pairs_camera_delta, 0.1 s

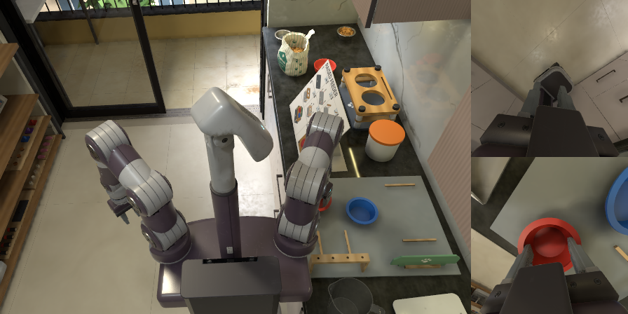R 311 158 1430, 11 56 82, 79 45 -42, 71. L -375 213 1340, 4 64 77, 75 -53 40, 36. Base. Camera 1260, -4 -64 -77

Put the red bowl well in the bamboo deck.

R: position x=+10 y=-20 z=-22 rotation rx=+0.9 ry=+0.3 rz=+1.0 grip=+7 | L: position x=+0 y=+0 z=+0 rotation rx=+0.0 ry=-0.1 rz=+0.0 | base forward=+0 left=+0 turn_left=+0.0
